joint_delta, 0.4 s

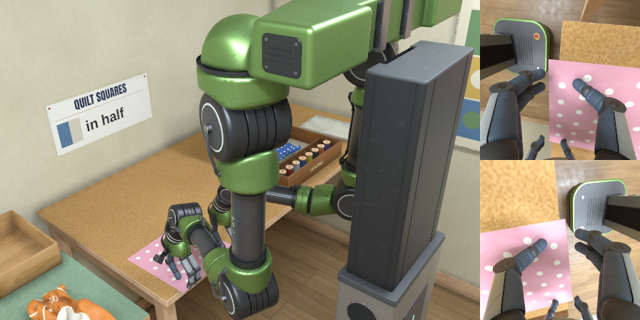R joints -21 -5 96 -11 -62 -157, 437 -97 21, -16 0 -99, -99 0 16, 42, tips 0 -29 145, 12 31 146, -12 30 147. L joints -22 -4 95 -12 -63 -155, 438 91 22, -16 0 -99, 99 0 -16, 42, tips 0 29 146, 12 -30 147, -12 -30 147. Torso joints 739. Base. Camera -379 752 965, 58 -66 -48, -76 -65 -4

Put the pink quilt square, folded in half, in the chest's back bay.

R501500498502497499501t500499500i500500500m500500500 L500500498502497500501t500501500i500500500m500500500 B494500500
